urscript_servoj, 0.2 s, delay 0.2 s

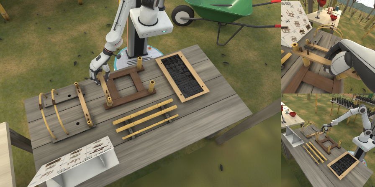R joints 45 28 108 -72 14 107, 540 -491 165, 33 2 -95, 7 -100 0, 24, tips 22 44 176, 33 89 178, 10 89 178, -14 60 80, -31 60 72. Torso joints 504. Base. Camera 1233 -508 1189, -45 20 -87, 31 95 6
servoj([0.7821, 0.4837, 1.8786, -1.2498, 0.2519, 1.8686])
rq_move(210)
set_thumb([0.022, 0.044, 0.176])
set_index([0.033, 0.089, 0.178])
set_middle([0.010, 0.089, 0.178])
set_ring([-0.014, 0.060, 0.080])
set_little([-0.031, 0.060, 0.072])
set_torso([0.504])
set_base([0.000, 0.000, 0.0000])

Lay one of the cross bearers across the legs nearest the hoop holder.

servoj([0.7834, 0.4830, 1.8761, -1.2371, 0.2524, 1.8548])
rq_move(205)
set_thumb([0.022, 0.042, 0.177])
set_index([0.034, 0.091, 0.178])
set_middle([0.009, 0.091, 0.178])
set_ring([-0.014, 0.060, 0.079])
